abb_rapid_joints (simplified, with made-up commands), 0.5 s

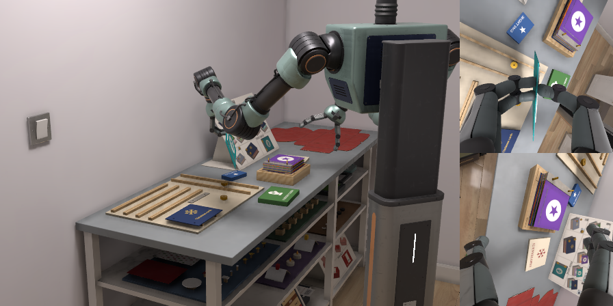R joints 27 -5 81 26 -92 -59, 603 -78 165, 21 52 -83, 36 75 56, 126, tips 0 -85 139, 12 84 141, -12 84 141. L joints 30 27 83 50 -110 74, 556 325 222, 6 -39 -92, -39 -86 33, 0, tips 0 10 128, 12 -7 130, -12 -8 130. Torso joints 816. Base. Camera -1505 1021 741, 91 -31 -26, -32 -95 0
T_ROB_R: MoveAbsJ [26.9,-5.4,80.7,25.9,-92.4,-58.6], v10, fine, tool0;
T_ROB_R: g_MoveTo 126.1;
T_ROB_R: Set_thumb [0.0,-85.1,139.2];
T_ROB_R: Set_index [11.5,84.2,140.7];
T_ROB_R: Set_middle [-11.5,83.9,140.6];
T_ROB_L: MoveAbsJ [30.4,27.2,83.2,50.2,-109.8,73.5], v10, fine, tool0;
T_ROB_L: g_MoveTo 0.0;
T_ROB_L: Set_thumb [0.0,9.5,128.4];
T_ROB_L: Set_index [11.5,-7.5,129.8];
T_ROB_L: Set_middle [-11.5,-7.5,129.9];
Set_torso [815.6];
Set_base [0.0,0.0,0.0];

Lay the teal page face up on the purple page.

T_ROB_R: MoveAbsJ [28.5,-1.5,75.4,43.5,-92.3,-78.0], v150, fine, tool0;
T_ROB_R: Set_thumb [0.0,-85.0,139.2];
T_ROB_R: Set_index [11.5,84.3,140.6];
T_ROB_R: Set_middle [-11.5,84.0,140.5];
T_ROB_L: MoveAbsJ [32.0,13.2,80.8,46.8,-104.2,86.1], v300, fine, tool0;
T_ROB_L: g_MoveTo 0.2;
T_ROB_L: Set_thumb [0.0,4.7,125.5];
T_ROB_L: Set_index [11.5,-3.9,127.7];
T_ROB_L: Set_middle [-11.5,-3.9,127.6];
